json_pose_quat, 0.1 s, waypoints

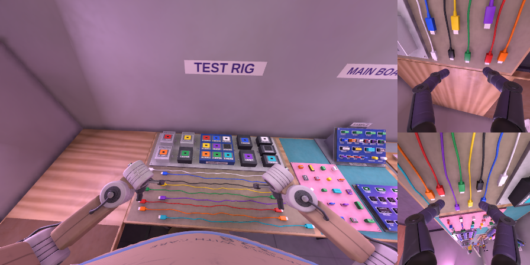R 285 -355 871, 7 -44 -89, 98 -14 15, 67, tips 0 -46 147, 0 38 147. L 320 255 880, 21 29 -93, -98 2 -22, 66, tips 0 46 146, 0 -37 147. Base. Head 0 48. Camera 93 0 1492, 67 0 -75, 0 -100 0
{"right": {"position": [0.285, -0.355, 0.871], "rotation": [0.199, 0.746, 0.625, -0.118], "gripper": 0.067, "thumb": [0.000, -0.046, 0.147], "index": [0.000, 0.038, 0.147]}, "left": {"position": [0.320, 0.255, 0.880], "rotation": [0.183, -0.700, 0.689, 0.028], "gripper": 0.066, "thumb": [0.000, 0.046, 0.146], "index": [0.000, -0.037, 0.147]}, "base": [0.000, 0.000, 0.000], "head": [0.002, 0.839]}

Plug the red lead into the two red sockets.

{"right": {"position": [0.240, -0.354, 0.852], "rotation": [0.171, 0.714, 0.658, -0.166], "gripper": 0.043, "thumb": [0.000, -0.035, 0.147], "index": [0.000, 0.022, 0.147]}, "left": {"position": [0.277, 0.255, 0.855], "rotation": [0.138, -0.679, 0.714, 0.104], "gripper": 0.042, "thumb": [0.000, 0.034, 0.146], "index": [0.000, -0.022, 0.147]}, "head": [0.007, 0.838]}
